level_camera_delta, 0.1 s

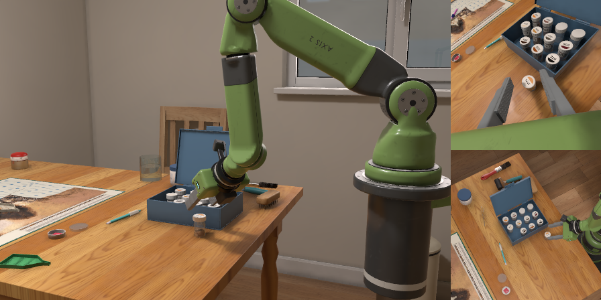R -58 311 1000, -43 63 65, 83 0 55, 52. Camera 1142, 0 18 98, 100 0 0

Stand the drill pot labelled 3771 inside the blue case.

R496515506503500502494
